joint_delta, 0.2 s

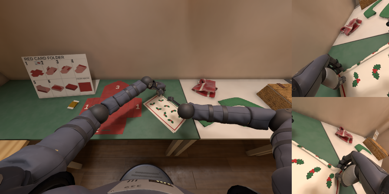R joints 71 46 -101 118 28 -99 125, 491 -239 25, 12 -7 -99, 69 -71 14, 16, tips 15 31 123, 22 61 125, 4 63 126, -13 63 122, -29 65 110. L joints 56 5 -59 62 50 -49 -1, 653 -80 26, 8 -12 -99, -69 71 -14, 17, tips 15 -30 124, 21 -61 126, 5 -63 126, -12 -63 122, -29 -66 110. Torso joints 652. Base. Camera 128 5 581, 66 4 -75, 6 -100 0

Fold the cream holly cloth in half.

R513507516516523488488509t500493501i499508500m500506499r501507500l501506499 L512504503517502473512507t500505500i500492499m499494499r500494499l501494499 B500500500
